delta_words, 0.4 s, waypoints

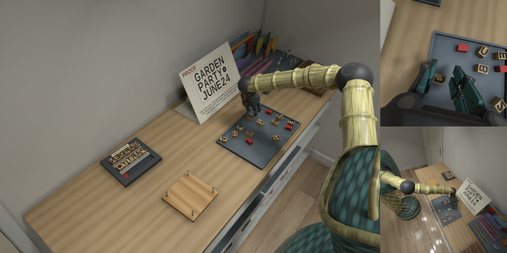R 341 1075 1208, 31 90 29, 69 0 -73, 38. Base. Camera 1149, 0 71 71, 100 -1 0

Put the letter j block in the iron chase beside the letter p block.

R right 2 down 1 away 2 tipaway 0 B500500500
